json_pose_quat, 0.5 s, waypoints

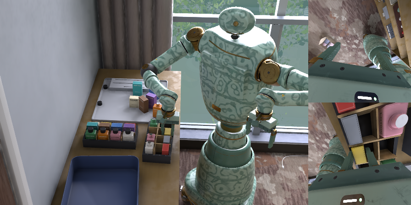R 429 -71 62, 0 0 -100, 68 -73 0, 37. L 284 358 217, 0 0 -100, 0 -100 0, 110. Base. Camera 1517 1092 1352, -54 -62 -57, -76 65 0
{"right": {"position": [0.429, -0.071, 0.062], "rotation": [0.001, 0.930, 0.366, 0.002], "gripper": 0.037}, "left": {"position": [0.284, 0.358, 0.217], "rotation": [0.000, 1.000, 0.000, 0.000], "gripper": 0.110}, "base": [0.000, 0.000, 0.000]}

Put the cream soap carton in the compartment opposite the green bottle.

{"right": {"position": [0.425, -0.089, 0.116], "rotation": [0.001, 0.929, 0.371, 0.003]}}
